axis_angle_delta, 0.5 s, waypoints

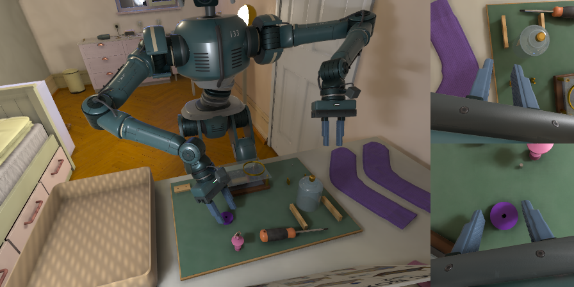R 530 -98 40, 38 32 -87, 65 -76 1, 52. L 487 246 184, 47 -15 -87, -30 -95 0, 26. Base. Camera 993 -201 590, -82 15 -55, 23 97 -7

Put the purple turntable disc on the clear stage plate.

right position: 0.0 0.1 -1.3; rotation: 0.10 -0.98 0.18 0.1
left position: 0.0 0.0 0.1; rotation: 0.52 -0.03 0.85 0.5
base: 0.0 0.0 0.0
